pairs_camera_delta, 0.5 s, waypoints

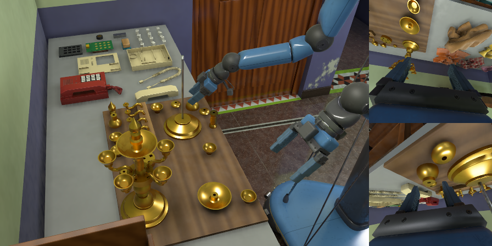R 33 -110 1463, -66 53 53, -8 66 -75, 58. L 255 98 889, -63 69 36, 29 63 -72, 94. Base. Camera 955, 0 -75 -66

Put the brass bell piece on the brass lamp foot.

R: position x=-1 y=+8 z=+7 rotation rx=+0.0 ry=-0.1 rz=-0.1 grip=-58 | L: position x=+0 y=-1 z=+1
